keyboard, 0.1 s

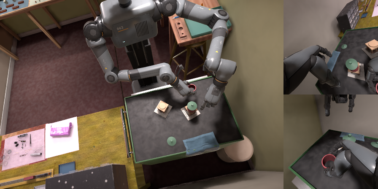R 145 1062 467, 54 78 31, 37 11 -92, 30, tips 16 13 123, 26 76 125, 6 44 70, -13 40 62. L 199 934 330, -5 100 3, 39 -1 92, 57, tips 17 4 124, 28 -96 125, 6 -44 75, -13 -41 66. Base. Camera 1167, -15 91 38, 99 17 0

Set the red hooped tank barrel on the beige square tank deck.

R> a18 r10 s9 e1 x15 L> x1
